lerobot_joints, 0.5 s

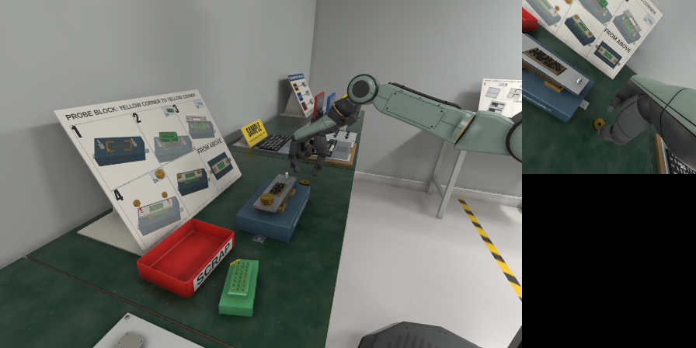R joints -2 -5 110 9 -69 -14, 537 62 61, 0 0 -100, 96 26 0, 21, tips 19 28 149, 20 82 150, 8 54 78, -13 52 68. Torso joints 729. Camera 206 703 353, 56 -72 -40, -78 -62 3
{"j1.pos": -1.8, "j2.pos": -4.7, "j3.pos": 110.4, "j4.pos": 8.6, "j5.pos": -69.4, "j6.pos": -13.9, "grip.pos": 18, "thumb_x.pos": 19.4, "thumb_y.pos": 27.9, "thumb_z.pos": 149.0, "index_x.pos": 20.1, "index_y.pos": 82.0, "index_z.pos": 150.4, "middle_x.pos": 8.5, "middle_y.pos": 54.0, "middle_z.pos": 77.5, "ring_x.pos": -13.4, "ring_y.pos": 51.6, "ring_z.pos": 68.5, "t1.pos": 728.5}

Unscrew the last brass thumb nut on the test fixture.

{"j1.pos": -19.5, "j2.pos": -3.2, "j3.pos": 117.1, "j4.pos": -7.8, "j5.pos": -77.5, "j6.pos": 12.1, "grip.pos": 24, "thumb_x.pos": 19.4, "thumb_y.pos": 23.9, "thumb_z.pos": 149.0, "index_x.pos": 19.7, "index_y.pos": 88.7, "index_z.pos": 150.4, "middle_x.pos": 7.7, "middle_y.pos": 53.8, "middle_z.pos": 87.4, "ring_x.pos": -13.4, "ring_y.pos": 48.8, "ring_z.pos": 78.7, "t1.pos": 728.5}
